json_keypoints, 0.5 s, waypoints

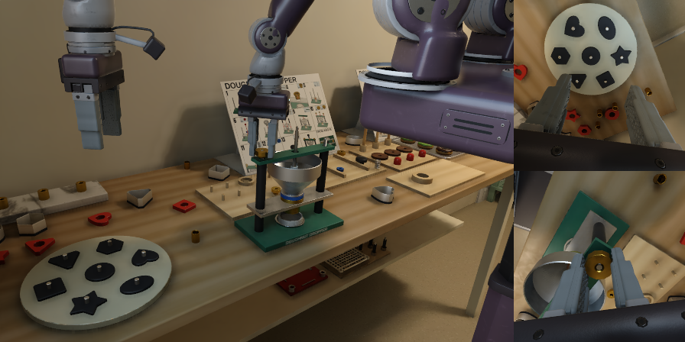R 346 168 208, 0 0 -100, 85 53 0, 28. L 404 476 290, 0 0 -100, -65 76 0, 60. Base. Camera -170 740 480, 63 -68 -38, -72 -69 3
{"right": {"points": [346.2, 168.4, 328.2, 326.2, 155.8, 208.2, 366.6, 180.8, 208.3]}, "left": {"points": [404.3, 475.2, 410.1, 378.2, 506.2, 290.3, 429.8, 445.1, 290.0]}, "base": [0.0, 0.0, 0.000]}

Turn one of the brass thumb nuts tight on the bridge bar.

{"right": {"points": [345.4, 169.6, 328.2, 315.8, 180.5, 208.3, 374.6, 159.4, 208.1]}, "left": {"points": [404.0, 476.0, 409.9, 377.9, 506.9, 290.1, 429.4, 445.8, 289.8]}}
